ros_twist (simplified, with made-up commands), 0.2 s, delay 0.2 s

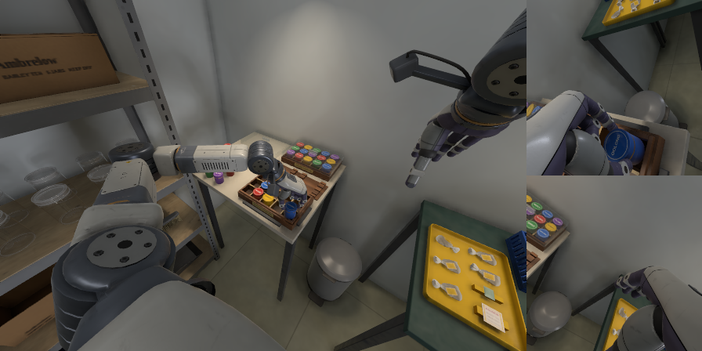R 519 -1 335, 0 0 -100, 100 0 0, 96, tips 15 -12 123, 21 106 124, 4 106 125, -13 107 122, -28 104 102. L 474 229 78, -1 1 -100, -73 69 2, 23, tips 15 -20 124, 15 -71 125, 7 -45 62, -10 -42 56, -22 -42 51. Base. Camera 115 54 544, 58 49 -65, 64 -77 0

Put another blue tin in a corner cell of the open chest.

right_twist: {linear: {x: 0.000, y: 0.000, z: 0.000}, angular: {x: 0.00, y: 0.00, z: 0.00}}
right_gripper: {position: 0.096}
right_thumb: {thumb_x: 0.000, thumb_y: 0.000, thumb_z: 0.000}
right_index: {index_x: 0.000, index_y: 0.000, index_z: 0.000}
right_middle: {middle_x: 0.000, middle_y: 0.000, middle_z: 0.000}
right_ring: {ring_x: 0.000, ring_y: 0.000, ring_z: 0.000}
right_little: {little_x: 0.000, little_y: 0.000, little_z: 0.000}
left_twist: {linear: {x: -0.001, y: 0.000, z: -0.011}, angular: {x: 0.00, y: 0.00, z: 0.00}}
left_gripper: {position: 0.008}
left_thumb: {thumb_x: 0.000, thumb_y: 0.000, thumb_z: 0.000}
left_index: {index_x: 0.000, index_y: 0.000, index_z: 0.000}
left_middle: {middle_x: 0.000, middle_y: 0.000, middle_z: 0.000}
left_ring: {ring_x: 0.000, ring_y: 0.000, ring_z: 0.000}
left_little: {little_x: 0.000, little_y: 0.000, little_z: 0.000}
cmd_vel: {linear: {x: 0.000, y: 0.000}, angular: {z: 0.00}}
